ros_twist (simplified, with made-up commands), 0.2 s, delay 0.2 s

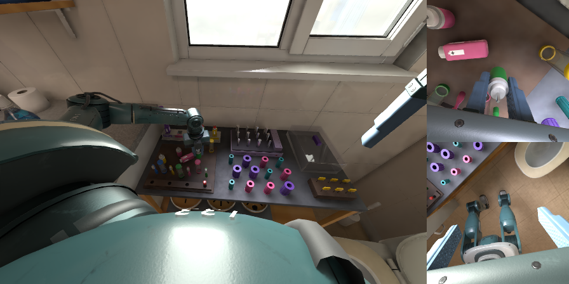R 327 -129 468, 0 0 -100, 0 -100 0, 110. L 428 335 64, 1 0 -100, 71 -71 0, 25. Base. Head 32 47. Camera 97 42 604, 58 36 -73, 53 -85 0

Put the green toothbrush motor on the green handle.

right_twist: {linear: {x: 0.000, y: 0.000, z: 0.000}, angular: {x: 0.00, y: 0.00, z: 0.00}}
right_gripper: {position: 0.110}
left_twist: {linear: {x: 0.108, y: 0.058, z: 0.068}, angular: {x: -0.01, y: 0.00, z: 1.23}}
left_gripper: {position: 0.023}
cmd_vel: {linear: {x: 0.000, y: 0.000}, angular: {z: 0.00}}
head: {pan: 0.00, tilt: 0.00}
